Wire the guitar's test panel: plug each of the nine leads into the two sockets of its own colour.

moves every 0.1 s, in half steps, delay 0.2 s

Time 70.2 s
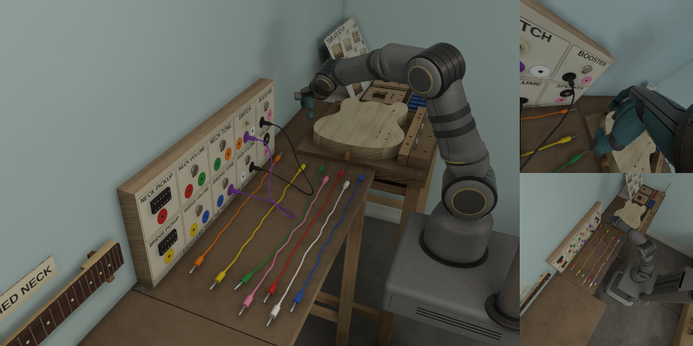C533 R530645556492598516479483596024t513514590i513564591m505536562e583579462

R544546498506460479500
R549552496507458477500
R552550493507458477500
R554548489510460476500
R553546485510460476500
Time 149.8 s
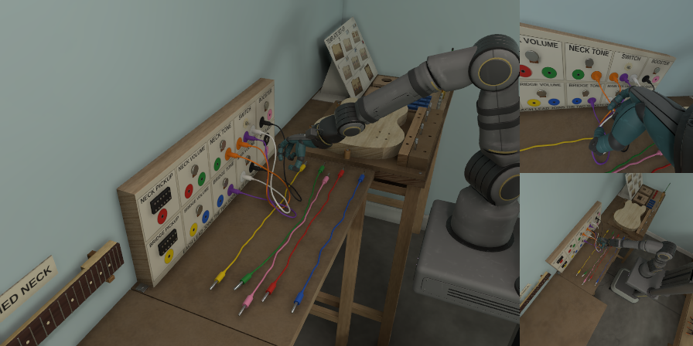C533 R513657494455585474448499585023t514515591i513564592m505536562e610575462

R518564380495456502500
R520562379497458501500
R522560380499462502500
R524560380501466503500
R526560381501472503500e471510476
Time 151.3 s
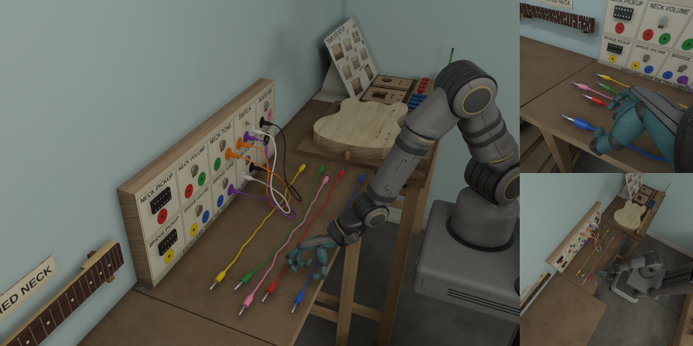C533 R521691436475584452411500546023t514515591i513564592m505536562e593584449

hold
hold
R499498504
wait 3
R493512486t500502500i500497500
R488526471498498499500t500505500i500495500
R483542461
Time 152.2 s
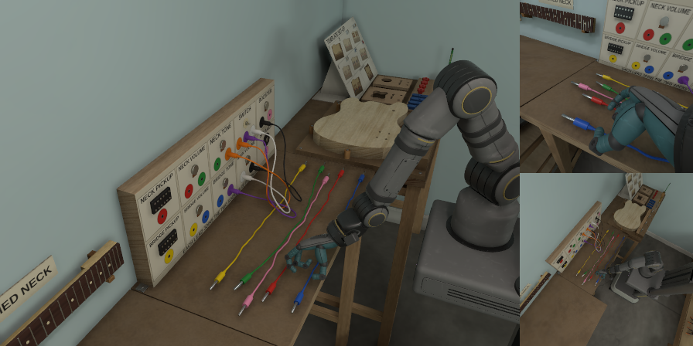C533 R521691436475584452411500545023t514515591i513564592m505536562e593584449

R483548461497496501500i500495500
R486544471i501495500
R490534481t500502500i500495500
R495520491i501495500
Rt501503500i501495500
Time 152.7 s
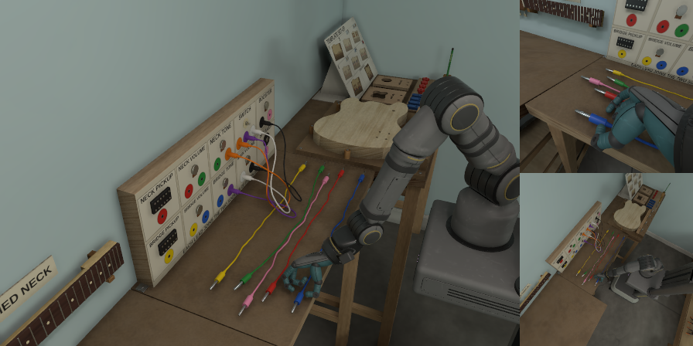C533 R517700429476584450410500544014t514520591i514556592m505536562e585591444

Rt501503500i501495500
Rt501504500i501495500
Rt500504500i500495500
Rt500504500i500495500
Rt500499500i500497500
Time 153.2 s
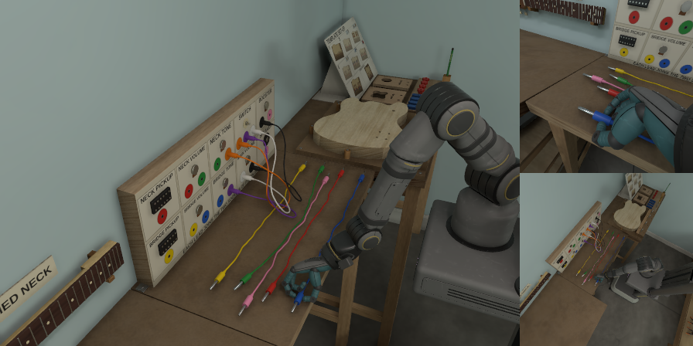C533 R517701428476583450410500544006t515524591i516549592m505536562e584592443

Rt500505497i501495497m500500499
Rt501511494i502489493m500500497
Rt502514492i503488491
Rt501510495i501491494m500500497
Rt502510496i499490495m500500497
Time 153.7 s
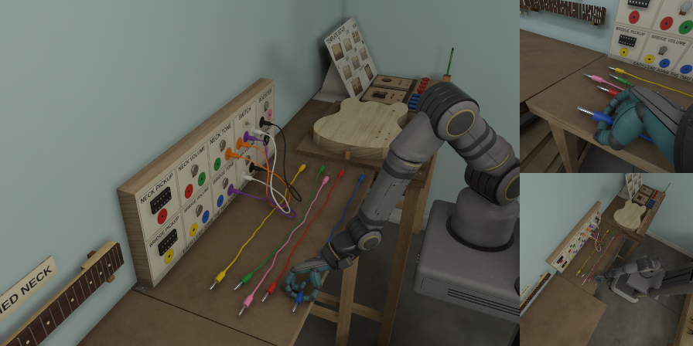C533 R517701428476584450410500544003t514526590i518547591m506536560e584592443

Rt501507498i500493497
Rm500500497
hold
Rt501508497m500500497
hold
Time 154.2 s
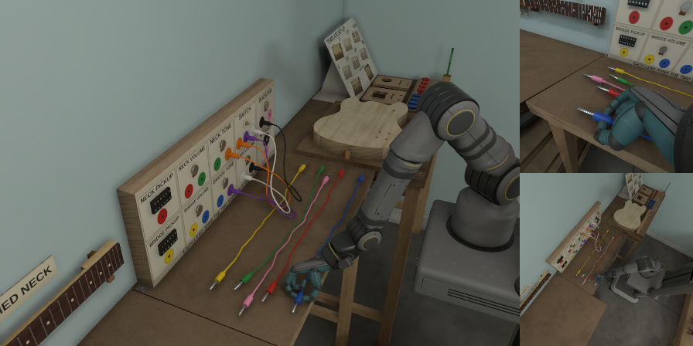C533 R517701428476583450410500544003t514526590i515547592m506536555e584592443

Ri502492495
R501496503t502509496m500501499
R501484503501502503500i502491495m500501499
R503470503500506506500
R509460504500512515500m500501499
R516458509500520522500t501508496i498492495
R524460516501530524500
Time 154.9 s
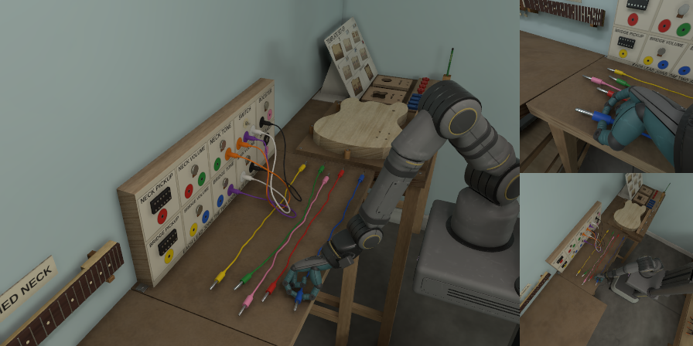C533 R517698429474583451411498545004t515526591i519547592m506537553e587590442

R528462526502538522500t502508496
R522468532504542512500
R509472538506544502500t502510496i502491495
R488478547504542489500t501512494i502489493
R470482555504540480500t501513494
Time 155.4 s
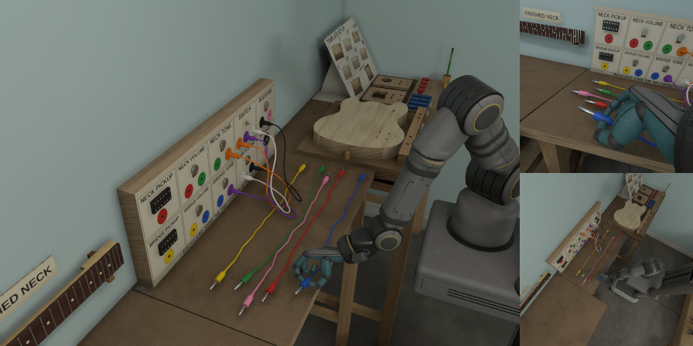C533 R521691432454579459422487561004t515526590i515547592m506538552e593587438

R465482555501532477500i502487492
R468480548498524478500
R478478539496514483500i501488493
R488478530t502508497i502493496
R494484521
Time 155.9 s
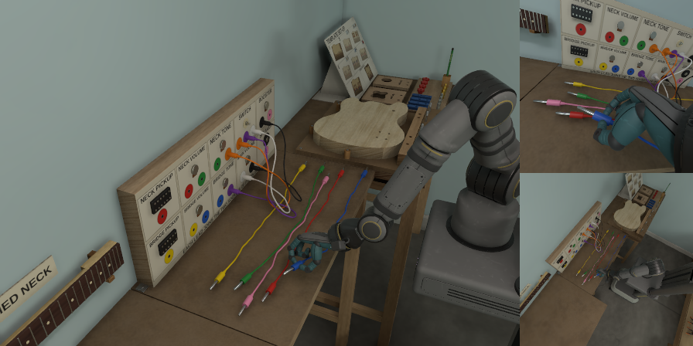C533 R516687442455585473439493579004t515526590i515547592m506538552e597585438

Ri501493496
hold
hold
hold
B501501500
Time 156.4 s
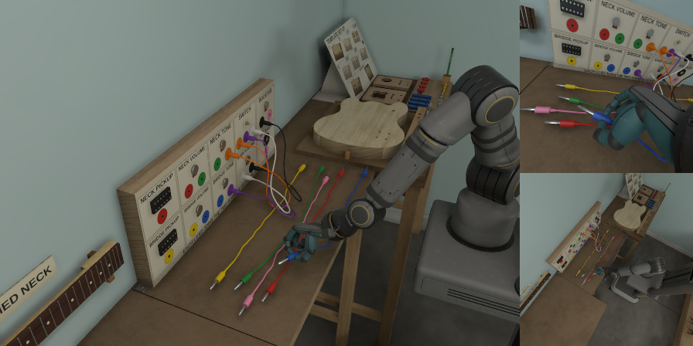C533 R515685446457586473441496581004t516526591i515547592m506538552e598583440

B507507500
B517517499
B528528498
B534534497
B535535498
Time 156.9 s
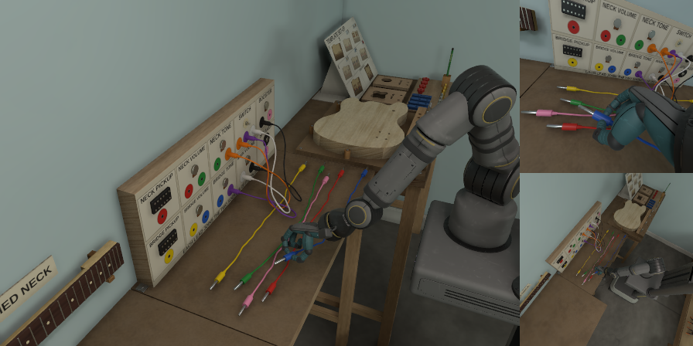C533 R511684445457586473441496581004t516526591i515547592m506538552e594583438

B530531498
B521521498
B509509499
hold
hold
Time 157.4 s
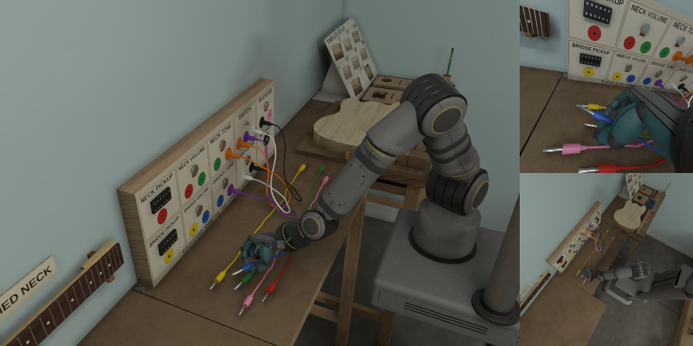C533 R488685438457587474442496581004t516526591i515547592m506538552e571583431

hold
hold
hold
hold
R499500519502504501500
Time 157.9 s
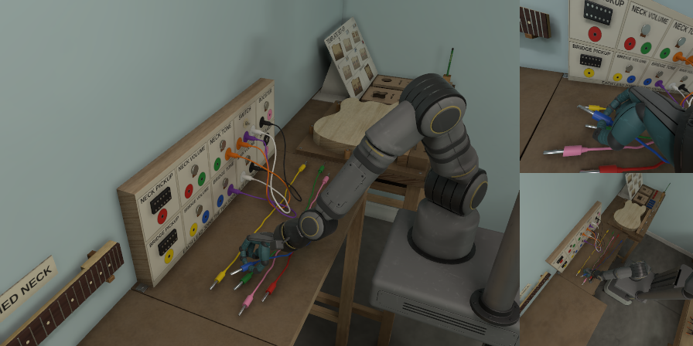C533 R489685438457586474442496581004t516526591i515547592m506538552e572583431

R495504535501510503500t500508497
R487506553504520506500
R477508564505530509500
R464508578507540509500
R452506593508546507500
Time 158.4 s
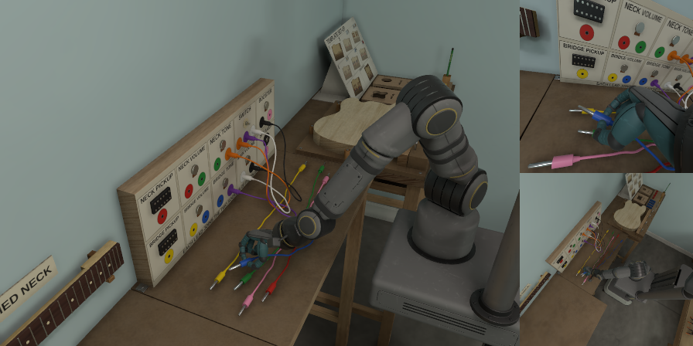C533 R487685443454586478448494585004t515526591i515547592m506538552e571584431

R448496609509550506500t501508496i502492495
R450482620507550505500t501509496
R462466627506550502500t501510495i502491494
R476456630504550500500t501510496
R495458627504550495500
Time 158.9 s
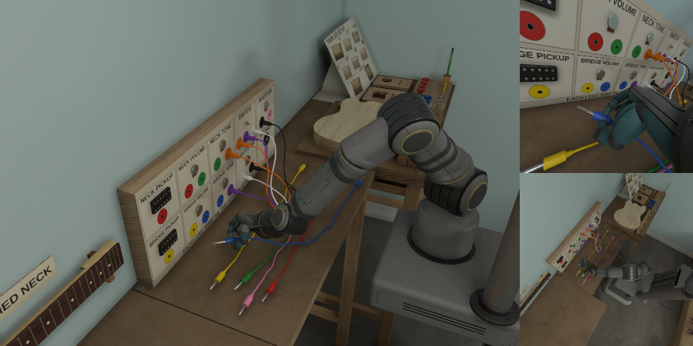C533 R477684467446584501481487597004t515526591i517547592m506538552e561591430

R515470620504550495500t501508496i499492495
R541496607503550493500
R562520594503548493500
R573544576503548493500t502508497
R572558563502544494500e467534502
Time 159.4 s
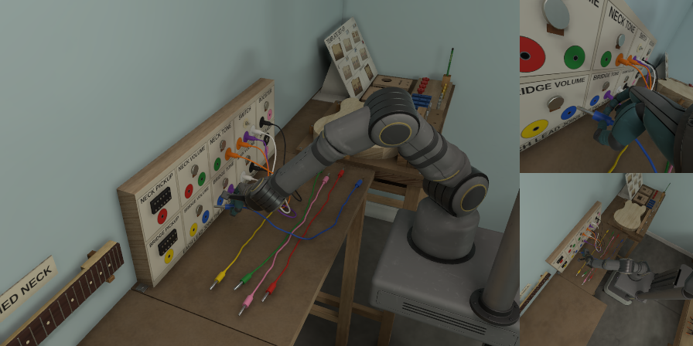C533 R479679489452585519512485598004t515526590i516547592m506538552e557592437

R546558551501540496500
R518548542501534496500
R486536535501526498500
R468526530501518498500
R470516520498510499500
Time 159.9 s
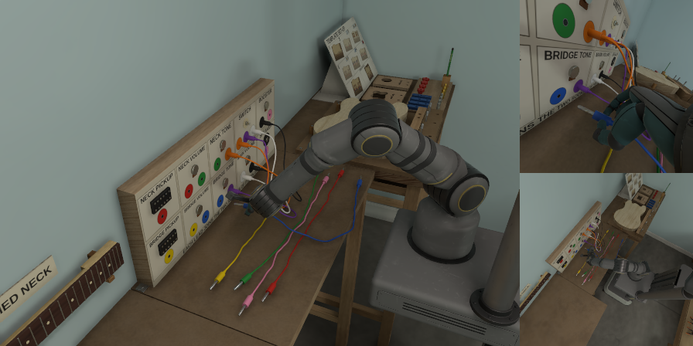C533 R489689501462587533539483591004t515526591i516547592m506538552e551598439

Rt501510496i502491495
Rt501510495i502491494
Ri500490494
R499500502t502509496i496492495
Rt503508496
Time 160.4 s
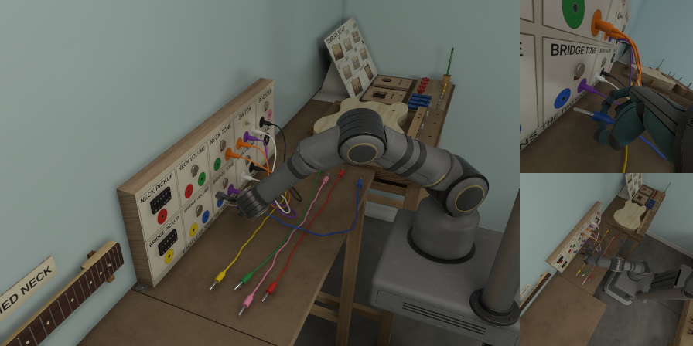C533 R485692504465587535544483588004t514526591i522546591m506538552e546604443

Rt504508496
Ri501493496
hold
hold
hold
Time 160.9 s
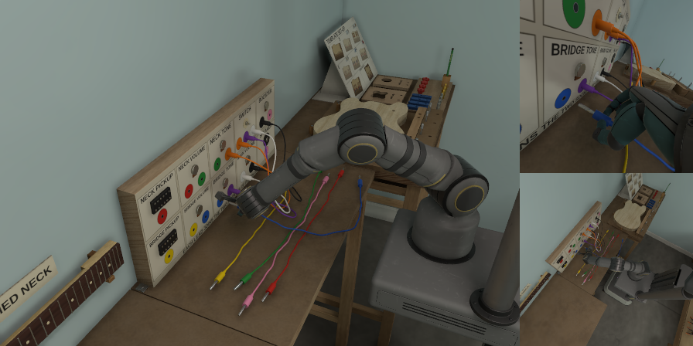C533 R485692504465587535544483588004t516526590i516547592m506538552e546604443

hold
R488504508
R477508515
R469506518
R472502517
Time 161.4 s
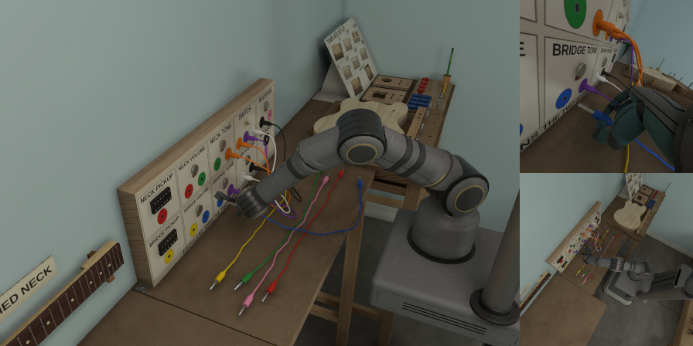C533 R484693504465587535544483588004t516526590i516547592m506538552e545605443

R477498515
R483498510
R486498507
R489498506
R491498505t500508497
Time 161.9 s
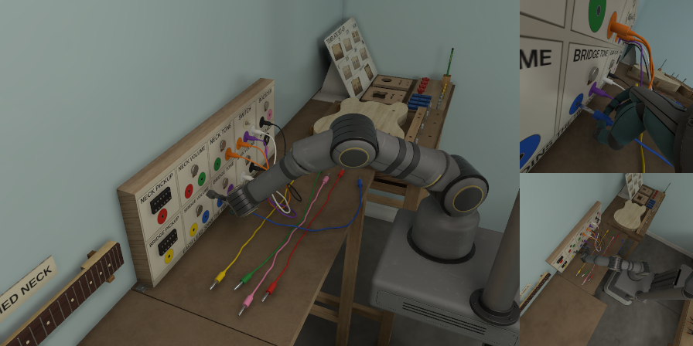C533 R479693507465587535544483588004t516526590i516547592m506538552e543609446

hold
hold
hold
hold
hold
R502500501
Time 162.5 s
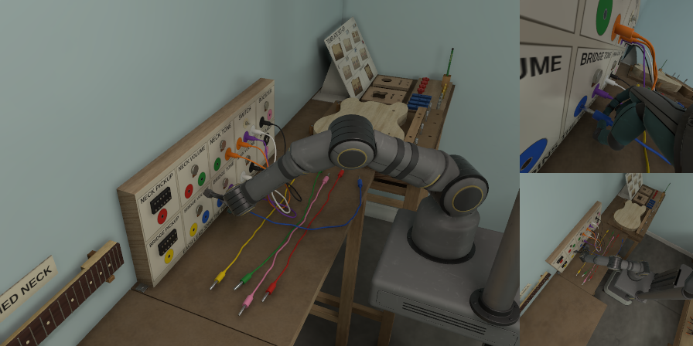C533 R477693508465587535544483588004t516526591i516547592m506538552e542609447

hold
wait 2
R515500495
R528500490
R537498482
R539498483e514480475
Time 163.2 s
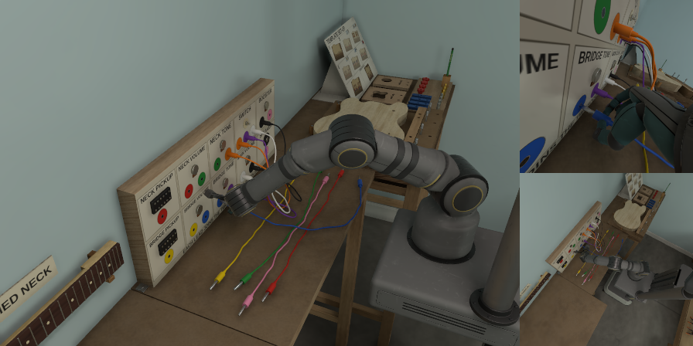C533 R479693507465587535544483588004t515526591i516547592m506538552e543608446

R529498488
hold
hold
hold
hold
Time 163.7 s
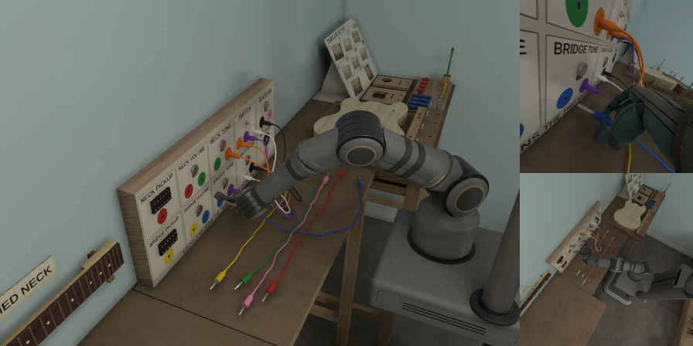C533 R484693505464587535544483588004t515526591i516547592m506538552e545605443

R493502508
R483504515
R476504518
R474502516
R478498513
R483498510
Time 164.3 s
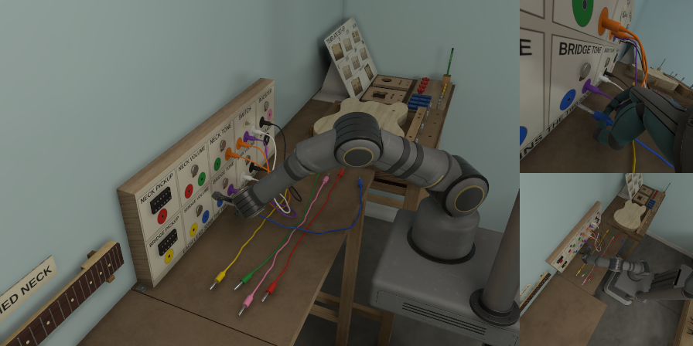C533 R482694506465587535544483588004t515526591i516547592m506538552e543608444

R486498507
R489496506
R492498503
hold
hold
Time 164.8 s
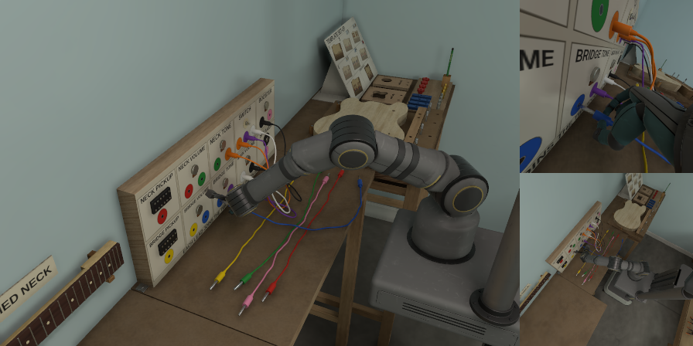C533 R478693508465587535544483588004t515526591i516547592m506538552e542609446

hold
Rt501509496i501491494
R497496501t502511495i502489493
R495492502
R490492503502500501500t502513495i503488493
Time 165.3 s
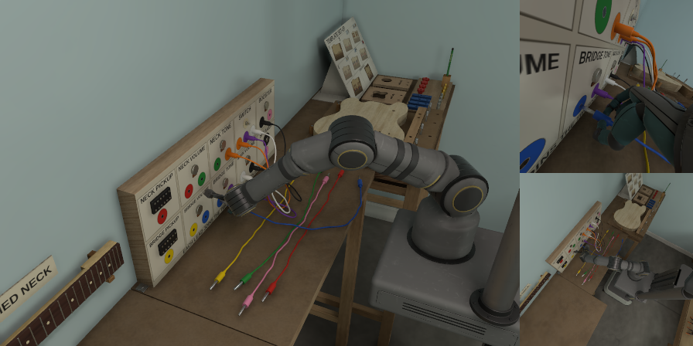C533 R478693508465587535544483588004t515526590i516546591m506538552e542610446

R490496504503500503500
R489500506504500506500
R488502508503500508500
R486502509503500508500t502515493i503486490
R484502509503498508500t503518491i504484488
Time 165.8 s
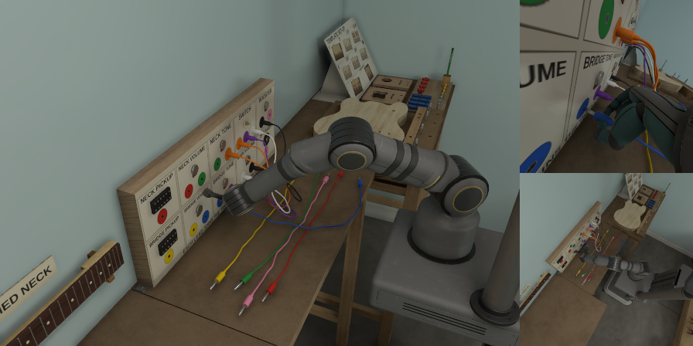C533 R476693508463586536545482588004t515526591i515547592m506538552e542610446

R481502510t504521488i505481485
R478502511t505523487i505479483
R476502512501500503500t506525485i506477481
R480502512
R478504513t505525484
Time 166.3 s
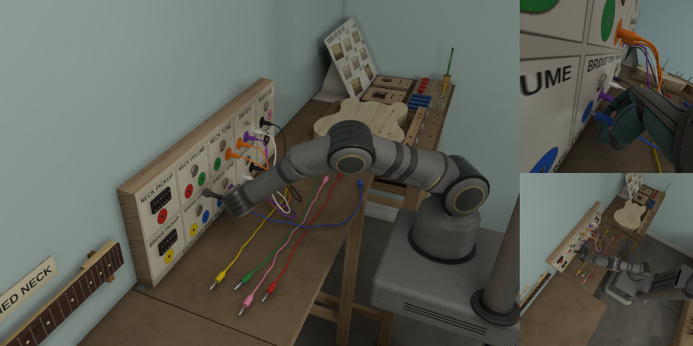C533 R474693509460584538545482588003t513527590i515547592m506538552e541612446

R475504514
R475502514
R473502515
R473502515
hold
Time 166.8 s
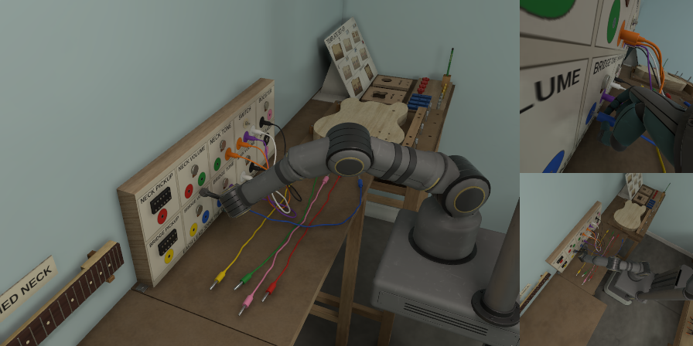C533 R473692510460583538546482587002t510528589i515547592m506538552e540614447

hold
hold
hold
R486504509
R482504512
hold
